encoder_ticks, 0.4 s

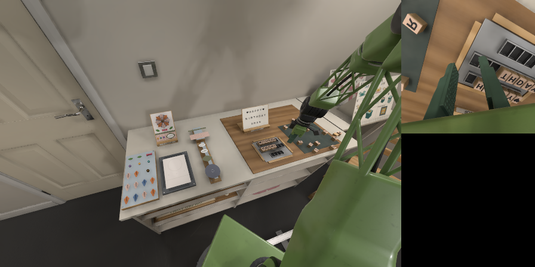R joints -4 34 118 0 29 -84, 740 53 69, -1 0 -100, -100 3 1, 33. Torso joints 565. Base. Camera 8 237 687, 59 36 -73, 52 -85 0
1998,2433,3387,2052,2376,1089,33,565,0,0,2048

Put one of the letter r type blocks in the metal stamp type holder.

2045,2464,3324,2048,2403,1515,33,565,0,0,2048
